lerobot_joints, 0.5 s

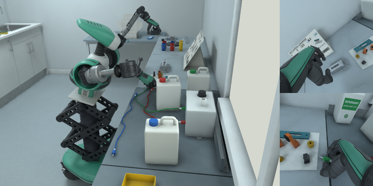R joints 123 19 -104 127 -125 79 -35, 437 85 858, 12 44 -89, 94 -34 -4, 18, tips 17 24 106, 17 70 108, 6 43 75, -10 40 66, -21 39 59. L joints -2 95 71 100 95 -104 16, 418 438 1150, 1 0 -100, -100 -1 -1, 18, tips 17 -24 106, 17 -70 108, 6 -44 74, -10 -40 66, -21 -39 59. Torso joints 136. Base. Camera 667 -1652 1600, -16 90 -41, 99 17 -2
{"right_j1.pos": 123.0, "right_j2.pos": 19.4, "right_j3.pos": -104.3, "right_j4.pos": 127.2, "right_j5.pos": -125.5, "right_j6.pos": 79.4, "right_j7.pos": -35.1, "right_grip.pos": 19, "right_thumb_x.pos": 16.6, "right_thumb_y.pos": 23.6, "right_thumb_z.pos": 106.0, "right_index_x.pos": 17.1, "right_index_y.pos": 70.2, "right_index_z.pos": 107.6, "right_middle_x.pos": 6.3, "right_middle_y.pos": 43.2, "right_middle_z.pos": 74.6, "right_ring_x.pos": -10.1, "right_ring_y.pos": 40.0, "right_ring_z.pos": 65.6, "right_little_x.pos": -21.1, "right_little_y.pos": 38.7, "right_little_z.pos": 59.3, "left_j1.pos": -2.5, "left_j2.pos": 95.2, "left_j3.pos": 70.7, "left_j4.pos": 100.3, "left_j5.pos": 95.3, "left_j6.pos": -104.3, "left_j7.pos": 15.8, "left_grip.pos": 19, "left_thumb_x.pos": 17.1, "left_thumb_y.pos": -23.8, "left_thumb_z.pos": 106.2, "left_index_x.pos": 16.8, "left_index_y.pos": -70.3, "left_index_z.pos": 107.6, "left_middle_x.pos": 6.4, "left_middle_y.pos": -43.5, "left_middle_z.pos": 74.3, "left_ring_x.pos": -10.1, "left_ring_y.pos": -39.9, "left_ring_z.pos": 66.1, "left_little_x.pos": -21.2, "left_little_y.pos": -39.5, "left_little_z.pos": 59.0, "t1.pos": 136.3, "forward.pos": 0.0, "left.pos": 0.0, "turn_left.pos": 0.0}

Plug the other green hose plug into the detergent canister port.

{"right_j1.pos": 122.0, "right_j2.pos": 19.5, "right_j3.pos": -105.5, "right_j4.pos": 127.2, "right_j5.pos": -126.9, "right_j6.pos": 78.8, "right_j7.pos": -34.4, "right_grip.pos": 19, "right_thumb_x.pos": 16.6, "right_thumb_y.pos": 23.4, "right_thumb_z.pos": 106.0, "right_index_x.pos": 16.5, "right_index_y.pos": 69.9, "right_index_z.pos": 107.9, "right_middle_x.pos": 6.3, "right_middle_y.pos": 43.3, "right_middle_z.pos": 74.7, "right_ring_x.pos": -9.4, "right_ring_y.pos": 39.9, "right_ring_z.pos": 65.8, "right_little_x.pos": -20.8, "right_little_y.pos": 38.7, "right_little_z.pos": 59.3, "left_j1.pos": -2.6, "left_j2.pos": 95.5, "left_j3.pos": 70.6, "left_j4.pos": 100.0, "left_j5.pos": 95.4, "left_j6.pos": -104.1, "left_j7.pos": 15.7, "left_grip.pos": 19, "left_thumb_x.pos": 17.0, "left_thumb_y.pos": -23.8, "left_thumb_z.pos": 106.2, "left_index_x.pos": 16.8, "left_index_y.pos": -70.1, "left_index_z.pos": 107.6, "left_middle_x.pos": 6.4, "left_middle_y.pos": -43.8, "left_middle_z.pos": 74.7, "left_ring_x.pos": -10.3, "left_ring_y.pos": -40.4, "left_ring_z.pos": 66.3, "left_little_x.pos": -20.9, "left_little_y.pos": -39.5, "left_little_z.pos": 59.1, "t1.pos": 135.5, "forward.pos": -0.1, "left.pos": -0.3, "turn_left.pos": 0.0}
